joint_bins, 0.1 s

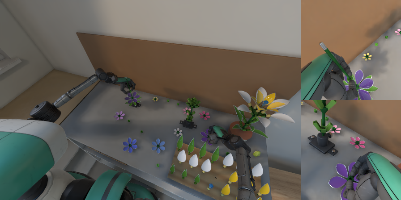R joints 82 94 -91 81 132 -40 -30, 475 -544 4, 1 31 -95, 100 -1 1, 3, tips 18 33 106, 19 59 107, 6 44 73, -10 40 65, -21 39 59. L joints 93 16 -71 62 83 -61 15, 659 -48 130, -18 -27 -95, -84 54 1, 3, tips 18 -33 107, 19 -58 108, 6 -45 65, -10 -42 58, -22 -41 53. Torso joints 172. Base. Camera 101 -352 761, 61 20 -76, 19 -98 -10

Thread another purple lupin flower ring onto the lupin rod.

128 128 128 128 128 128 128 0 128 128 128 128 127 128 128 128 127 128 128 127 128 128 127 123 128 126 127 126 133 126 0 128 128 128 128 128 128 128 128 128 128 128 128 128 128 128 128 128 128 128
